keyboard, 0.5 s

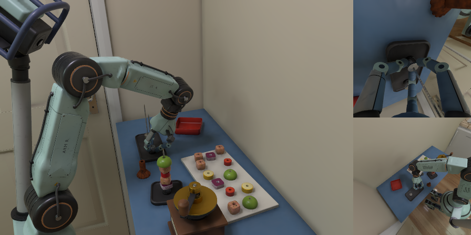R -120 571 929, -44 89 9, -88 -45 17, 22, tips 0 -18 146, 17 9 147, -16 9 146. Base. Camera 605, -2 44 90, 100 5 0

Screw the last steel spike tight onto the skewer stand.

> a2 s1 e57 x15
